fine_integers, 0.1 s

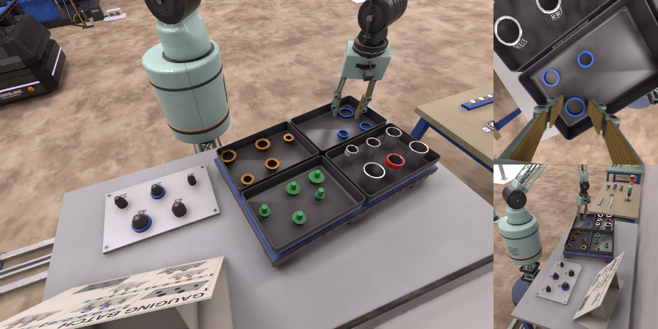R 525 -356 106, 6 8 -99, -82 57 0, 66. Base. Camera -26 -916 666, 16 62 -77, 94 -33 -7
52482,-35550,10627,-14156,27031,715,6570,0,0,0

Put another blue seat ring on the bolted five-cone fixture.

52487,-35551,10643,-14151,27032,709,2569,-24,2,0
